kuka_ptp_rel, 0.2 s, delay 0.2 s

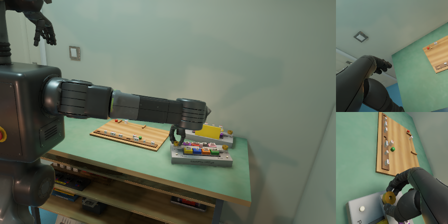R joints 71 76 -85 71 127 -59 -75, 446 -494 80, 0 -1 -100, 59 81 -1, 21, tips 13 30 124, 24 66 125, 6 66 124, -10 40 63, -21 40 56. L joints 118 34 -60 106 88 -115 70, 385 123 500, 0 0 -100, -100 0 0, 96, tips 15 12 123, 21 -106 124, 4 -106 125, -13 -107 122, -28 -104 102. Torso joints 312. Base. Camera -558 -544 598, 93 10 -34, 14 -99 9

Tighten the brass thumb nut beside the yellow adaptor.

R: PTP_REL {A1 0.50, A2 2.00, A3 -1.37, A4 6.07, A5 -15.27, A6 5.86, A7 24.86}
R: GRIP(6.5)
R: SET_ring({ring_x 0.1, ring_y -0.1, ring_z -1.6})
